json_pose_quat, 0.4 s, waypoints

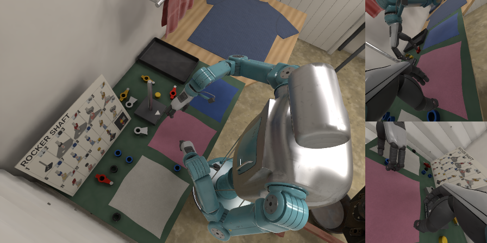R 464 -107 89, 3 -2 -100, 70 72 0, 50, tips 15 15 124, 21 79 125, 4 79 125. L 371 74 61, 3 2 -100, -49 87 0, 50, tips 15 -14 124, 21 -79 125, 4 -80 125. Base. Camera 413 386 1012, 1 -44 -90, -96 -26 11
{"right": {"position": [0.464, -0.107, 0.089], "rotation": [0.018, 0.376, 0.926, -0.005], "gripper": 0.050, "thumb": [0.015, 0.015, 0.124], "index": [0.021, 0.079, 0.125], "middle": [0.004, 0.079, 0.125]}, "left": {"position": [0.371, 0.074, 0.061], "rotation": [0.017, -0.252, 0.968, 0.004], "gripper": 0.050, "thumb": [0.015, -0.014, 0.124], "index": [0.021, -0.079, 0.125], "middle": [0.004, -0.080, 0.125]}, "base": [0.000, 0.000, 0.000]}

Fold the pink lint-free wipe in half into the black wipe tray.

{"right": {"position": [0.478, -0.072, 0.062], "rotation": [0.021, 0.206, 0.978, -0.004], "thumb": [0.016, 0.014, 0.124], "index": [0.021, 0.079, 0.126], "middle": [0.004, 0.080, 0.125]}, "left": {"position": [0.345, 0.020, 0.054], "rotation": [0.023, -0.015, 1.000, 0.000], "index": [0.021, -0.080, 0.126]}}
